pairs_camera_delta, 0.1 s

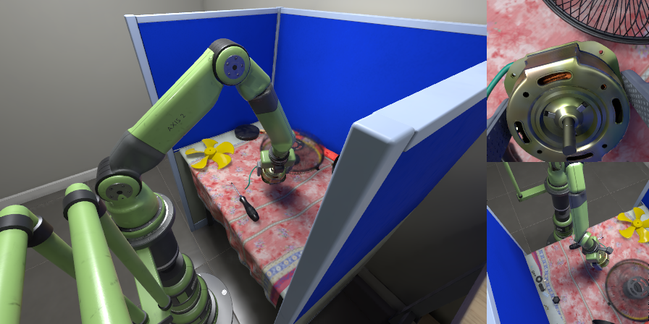R 115 37 796, 0 42 91, 100 -8 3, 100. Camera 645, 0 -76 -65

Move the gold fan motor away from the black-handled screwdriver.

position x=+4 y=-5 z=-18 rotation rx=-8.5 ry=-2.4 rz=-3.4 grip=-10
